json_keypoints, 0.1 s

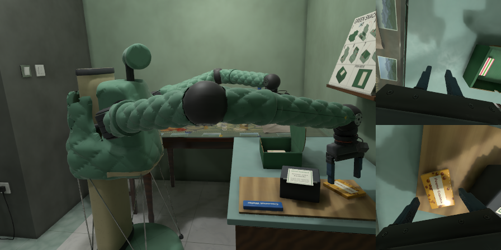R 937 -303 58, 4 -1 -100, -90 -44 -4, 97. L 755 257 138, 0 -1 -100, 0 -100 1, 34. Base. Camera 600 -1214 463, -21 95 -23, 98 20 -6
{"right": {"points": [932.2, -302.5, 177.7, 989.7, -277.6, 59.9, 885.2, -328.9, 55.7]}, "left": {"points": [754.6, 257.8, 257.6, 754.7, 229.6, 137.9, 754.7, 283.8, 137.4]}, "base": [0.0, 0.0, 0.000]}

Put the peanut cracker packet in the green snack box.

{"right": {"points": [933.8, -303.2, 174.5, 990.5, -277.9, 56.4, 886.0, -329.3, 52.7]}, "left": {"points": [755.1, 257.7, 257.2, 755.2, 229.5, 137.4, 755.2, 283.7, 137.0]}}
